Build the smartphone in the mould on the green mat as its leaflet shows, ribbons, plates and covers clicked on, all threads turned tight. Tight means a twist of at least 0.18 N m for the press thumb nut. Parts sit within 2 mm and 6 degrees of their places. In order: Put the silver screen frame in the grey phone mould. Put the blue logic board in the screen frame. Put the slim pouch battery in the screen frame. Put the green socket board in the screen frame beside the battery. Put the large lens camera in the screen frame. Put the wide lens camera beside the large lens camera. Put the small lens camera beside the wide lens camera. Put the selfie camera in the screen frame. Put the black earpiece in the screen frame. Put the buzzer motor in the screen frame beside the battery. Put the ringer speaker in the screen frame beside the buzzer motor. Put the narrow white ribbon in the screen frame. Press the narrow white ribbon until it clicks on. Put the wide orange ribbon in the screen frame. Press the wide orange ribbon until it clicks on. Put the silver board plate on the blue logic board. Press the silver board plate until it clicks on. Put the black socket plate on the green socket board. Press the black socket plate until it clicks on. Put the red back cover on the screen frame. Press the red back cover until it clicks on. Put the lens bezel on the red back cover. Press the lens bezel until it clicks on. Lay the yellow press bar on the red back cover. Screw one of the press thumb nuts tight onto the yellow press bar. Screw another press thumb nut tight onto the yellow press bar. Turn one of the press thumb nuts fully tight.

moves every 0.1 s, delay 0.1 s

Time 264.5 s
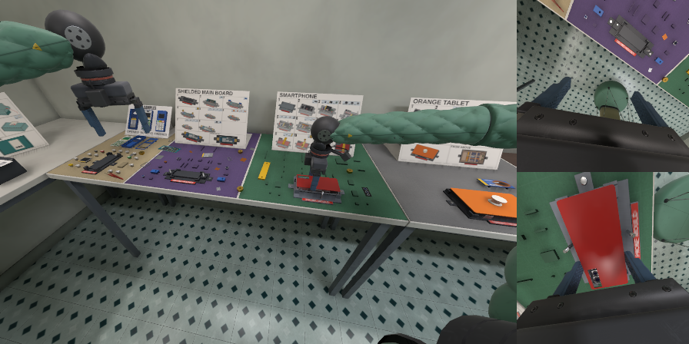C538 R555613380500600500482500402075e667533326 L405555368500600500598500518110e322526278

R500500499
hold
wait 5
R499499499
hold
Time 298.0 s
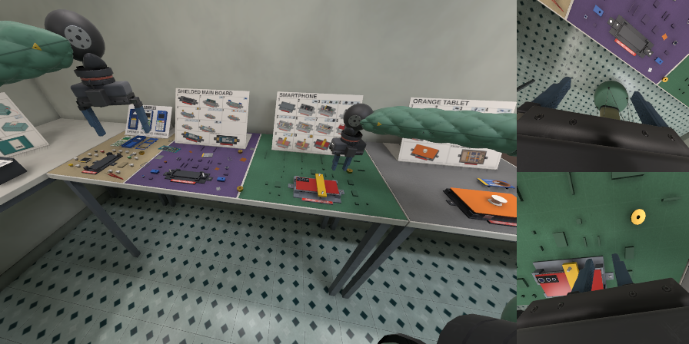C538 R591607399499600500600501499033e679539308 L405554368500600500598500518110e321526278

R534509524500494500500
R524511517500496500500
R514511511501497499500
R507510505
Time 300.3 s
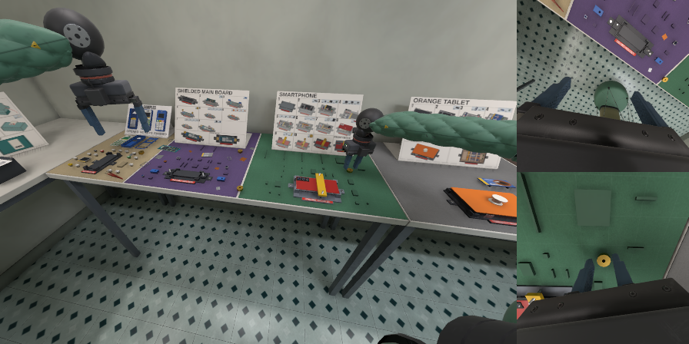C538 R605616407500600500600500508033e680543306 L405554368500600500598500518110e321526278

R499508498
R499507499
R499504499500500500496
hold
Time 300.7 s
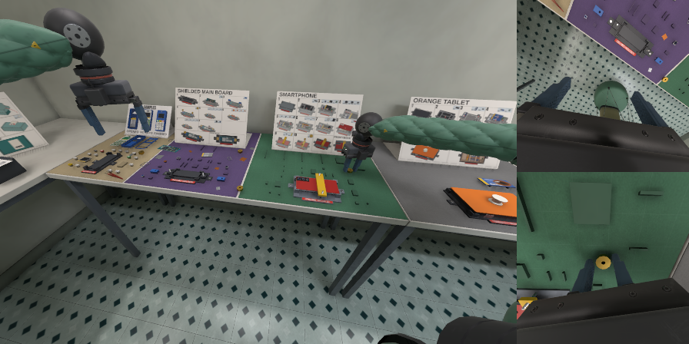C538 R605619407500600500600500508033e680543307 L405554368500600500598500518110e321526278

hold
R500498499500500500496
hold
R499498499500500500496
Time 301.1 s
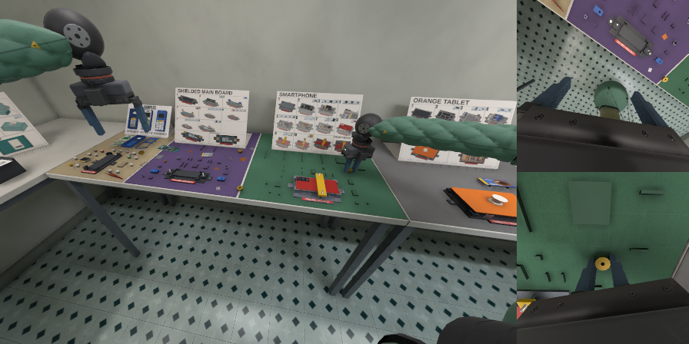C538 R605620407500600500600500508026e680544307 L405554368500600500598500518110e321526278

hold
R499498499500500500496
hold
hold
R500494499
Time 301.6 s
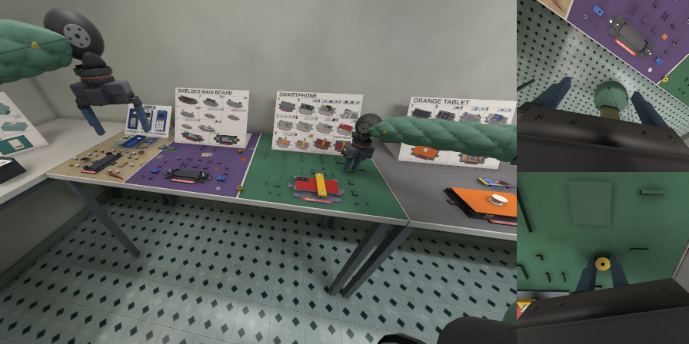C538 R605620407500600500600500508025e680544307 L405554368500600500598500518110e321526278

R499489498
R497481498e496492506
R494475497500501500500
R484473493500504500500
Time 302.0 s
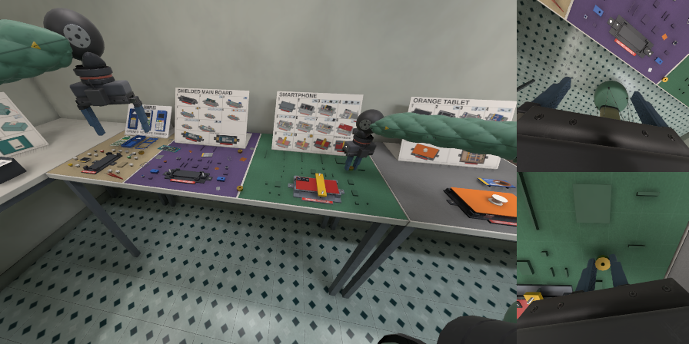C538 R604613407499600500600501507025e680542306 L405554368500600500598500518110e321526278

R474475489500506500500
R460481485500508500500
R450489481500511500500e485486523
R445495478500512500500
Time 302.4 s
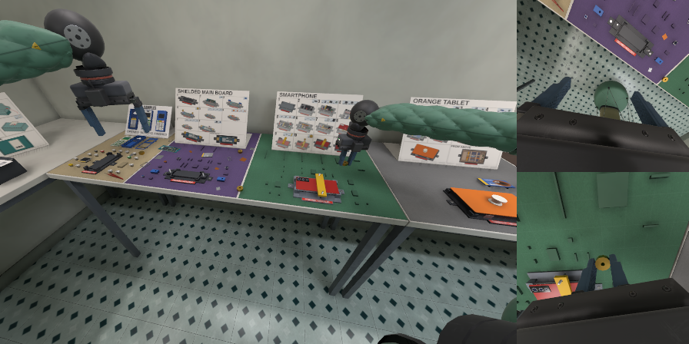C538 R591606402500600500600500498025e679540309 L405554368500600500598500518110e321526278

R444498478500512500500
R453502481499510500500
R464503486500508501500e483492523
R478503490500505501500
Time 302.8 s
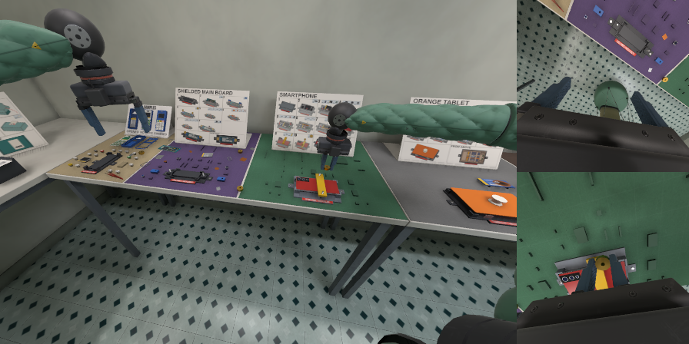C538 R569607393500600500598500480025e671534320 L405554368500600500598500518110e322526278

R489502494
R495501497500501500500
hold
hold
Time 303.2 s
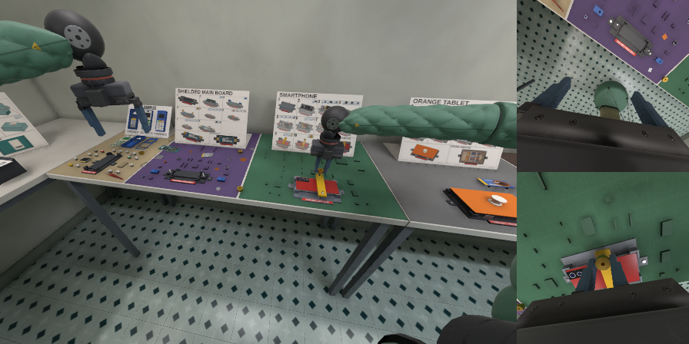C538 R565608392500600500597500478025e670534322 L405554368500600500598500518110e322526278

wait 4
R501499499
hold
hold
hold
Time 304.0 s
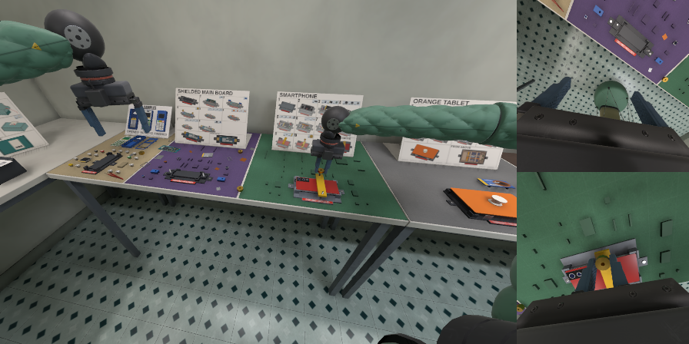C538 R566608392500600500597500478025e670534322 L405554368500600500598500518110e322526278

R500499499
R500500499
R500500499
R499500499
hold
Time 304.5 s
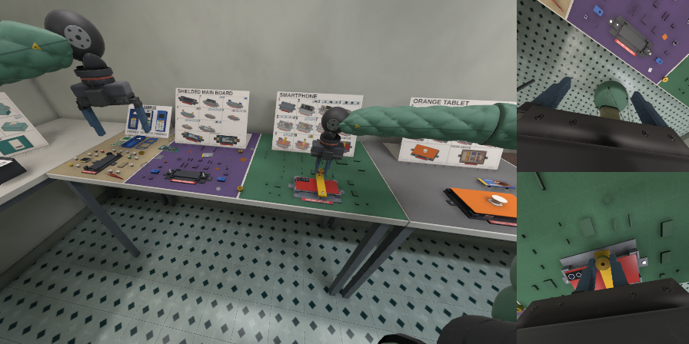C538 R566609392500600500597500478025e670534322 L405554368500600500598500518110e322526278

hold
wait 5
R500500499
R500502499
R500504499
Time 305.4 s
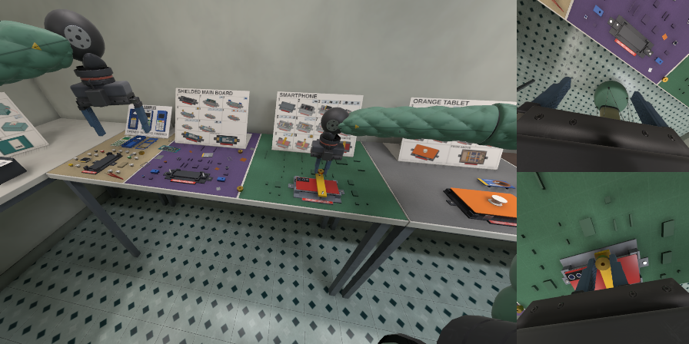C538 R566610392500600500597500478025e670534322 L405554368500600500598500518110e322526278

R500504499
R500504499
hold
R500498499
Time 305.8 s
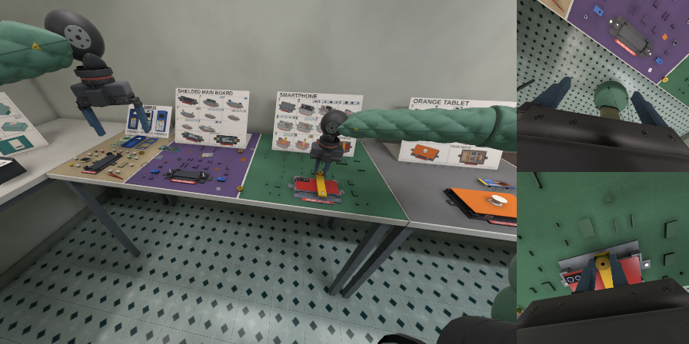C538 R566612392500600500597500478025e670535322 L405554368500600500598500518110e322526278

hold
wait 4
R500498499500512500500
R500498499500526500500
R500498499500539500500e496499505
